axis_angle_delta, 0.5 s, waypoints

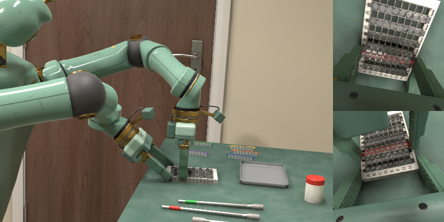R 549 183 17, 77 14 -62, 18 -98 0, 85. L 587 190 25, 0 0 -100, 18 -98 0, 79. Camera 813 -1083 441, -21 96 -21, 97 22 5

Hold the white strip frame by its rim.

right position: 0.0 0.0 0.0; rotation: 0.16 0.11 0.98 0.4; gripper: 7.6
left position: 0.0 0.0 -0.3; rotation: 0.01 0.38 0.92 0.6; gripper: 9.4
